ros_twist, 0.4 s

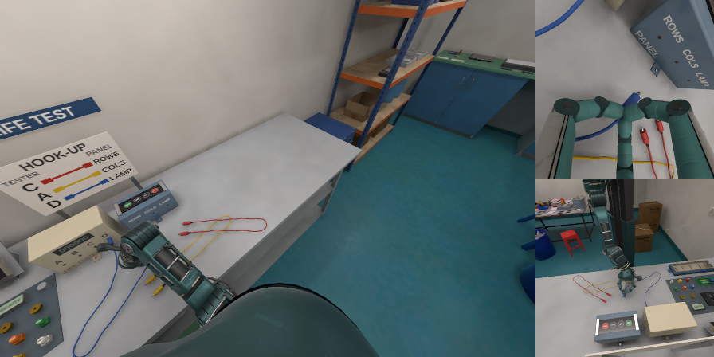R 294 474 44, 49 35 -80, 82 -49 29, 2, tips 0 -11 136, 6 3 133, -9 5 136. Base. Camera 108 15 682, 66 12 -74, 18 -98 0

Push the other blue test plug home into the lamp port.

twist: {linear: {x: 0.215, y: -0.019, z: 0.022}, angular: {x: 0.12, y: -0.15, z: 0.51}}
gripper: {position: 0.000}
thumb: {thumb_x: 0.000, thumb_y: 0.000, thumb_z: 0.000}
index: {index_x: 0.000, index_y: 0.000, index_z: 0.000}
middle: {middle_x: 0.000, middle_y: 0.000, middle_z: 0.000}
cmd_vel: {linear: {x: 0.000, y: 0.000}, angular: {z: 0.000}}
